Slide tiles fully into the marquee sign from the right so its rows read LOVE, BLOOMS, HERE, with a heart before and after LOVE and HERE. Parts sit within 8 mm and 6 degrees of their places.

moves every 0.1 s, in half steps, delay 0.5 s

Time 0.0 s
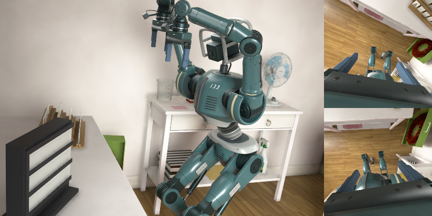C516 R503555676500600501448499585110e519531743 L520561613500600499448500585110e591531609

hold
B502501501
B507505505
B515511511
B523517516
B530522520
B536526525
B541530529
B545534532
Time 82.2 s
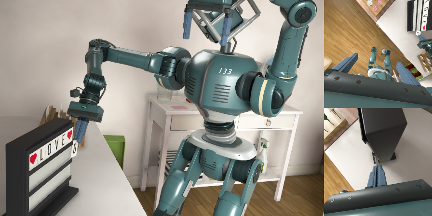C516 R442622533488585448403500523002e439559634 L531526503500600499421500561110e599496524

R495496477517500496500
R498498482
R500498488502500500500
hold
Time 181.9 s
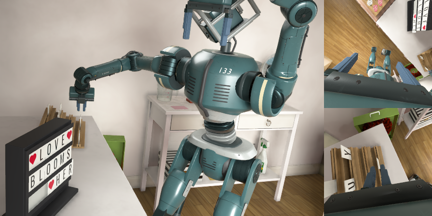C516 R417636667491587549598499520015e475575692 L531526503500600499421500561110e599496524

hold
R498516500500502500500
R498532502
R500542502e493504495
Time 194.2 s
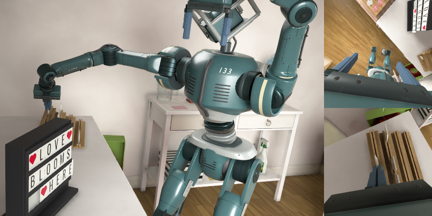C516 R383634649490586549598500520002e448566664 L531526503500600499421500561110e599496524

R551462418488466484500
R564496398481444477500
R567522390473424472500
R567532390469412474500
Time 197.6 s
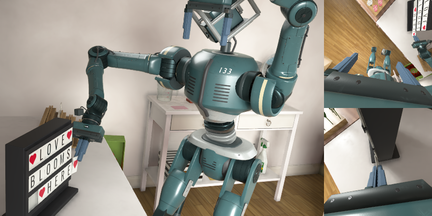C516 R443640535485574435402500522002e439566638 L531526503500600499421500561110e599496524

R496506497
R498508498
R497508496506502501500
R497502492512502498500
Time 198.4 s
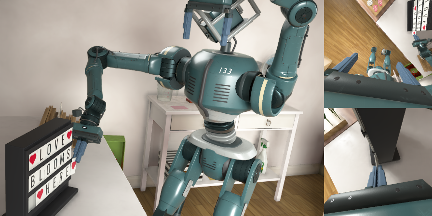C516 R442640532486574435402500522002e439567635 L531526503500600499421500561110e599496524

R496498481
R498500488
R499500492500500500500
Re501494492
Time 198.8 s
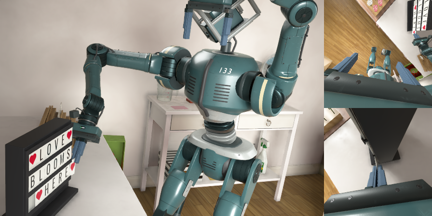C516 R441640530487582444403500522002e438562628 L532525503500600499421500561110e599496524

hold
hold
R500500500500500500513
hold
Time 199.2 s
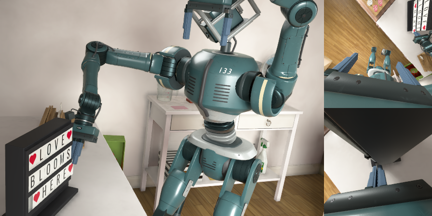C516 R441639526488586451403500522002e439560621 L531526503500600499421500561110e599496524

hold
hold
R502500502
R503504508
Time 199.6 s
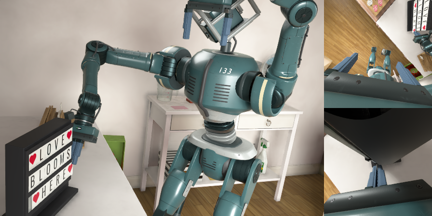C516 R441639525488586451403500522002e439559620 L531526503500600499421500561110e599496524

R504508517
R507514523
R513518526
R520518515
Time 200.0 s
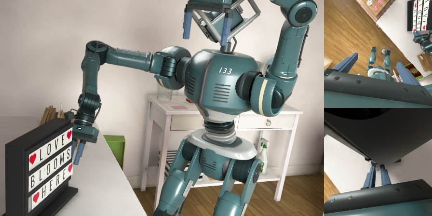C516 R441639526488586451403500522015e439559620 L531526503500600499421500561110e599496524

R522514501
R516508488
R506504483
R500502482
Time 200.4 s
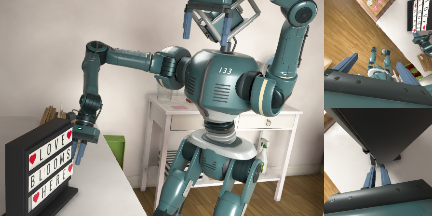C516 R441641529488586451403500522015e439560622 L531526503500600499421500561110e599496524

R498500484
R496500485
R496500483
R496500485
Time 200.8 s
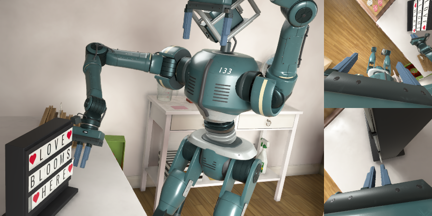C516 R445644530489586451403500522015e438562622 L531526503500600499421500561110e599496524

R496500487
R497500492
hold
hold
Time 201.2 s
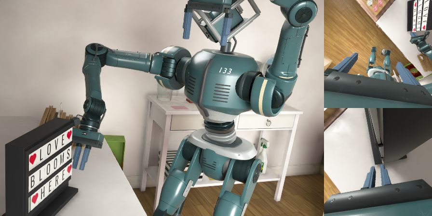C516 R445644526489586451403500522015e439562619 L531526503500600499421500561110e599496524

hold
R505496521500498500540
R512490546500498500540
R525470572500500500540
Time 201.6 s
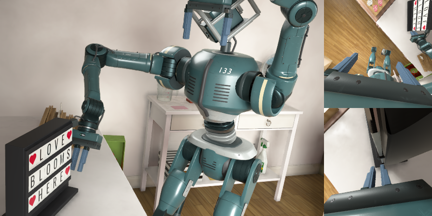C516 R444644523489586451403500522015e439562616 L531526503500600499421500561110e599496524

R536450590500500500532e504478593
R546430595
R549424589500500498500
R539436568
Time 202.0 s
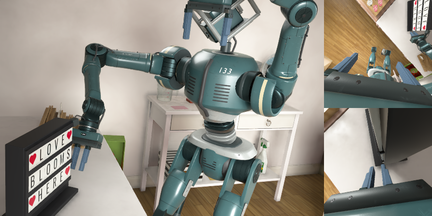C516 R445643526489587451402500522024e439562618 L531526503500600499421500561110e599496524

R526458544
R513480522
hold
hold
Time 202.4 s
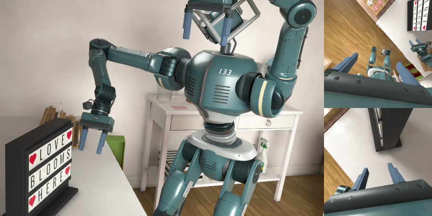C516 R453632544489586451402500522059e439558637 L531526503500600499421500561110e599497524

hold
R500500500
hold
hold
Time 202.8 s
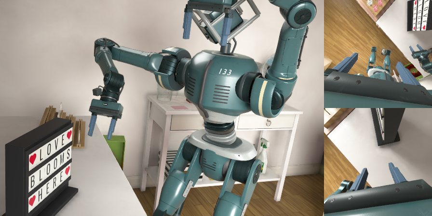C516 R458624553489586451402500522060e442559650 L531526503500600499421500561110e599497524

hold
hold
hold
hold
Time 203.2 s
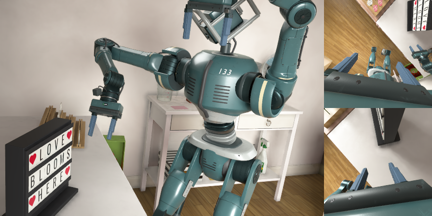C516 R458624553489586451402500522060e442559650 L531526503500600499421500561110e599497524

hold
hold
hold
hold
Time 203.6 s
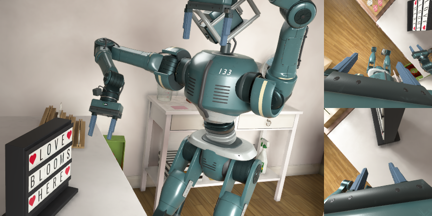C516 R458624553489586451402500522060e442559650 L531526503500600499421500561110e599497524

done
